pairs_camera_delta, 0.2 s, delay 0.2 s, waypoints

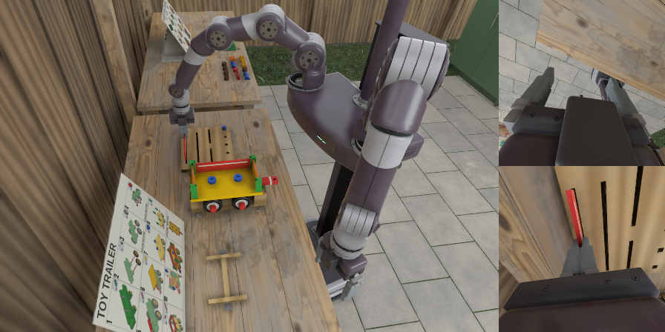R -273 -133 1374, -4 73 69, 99 -8 13, 5. L 199 258 769, -3 73 69, -41 -63 65, 94. Base. Camera 1693, 3 -72 -69

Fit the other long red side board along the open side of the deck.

R: position x=+12 y=-23 z=-51 rotation rx=+0.1 ry=+0.1 rz=-0.9 grip=-5 | L: position x=+1 y=+1 z=+0 rotation rx=+0.1 ry=+0.0 rz=+0.1 | base forward=+0 left=+0 turn_left=+0.0
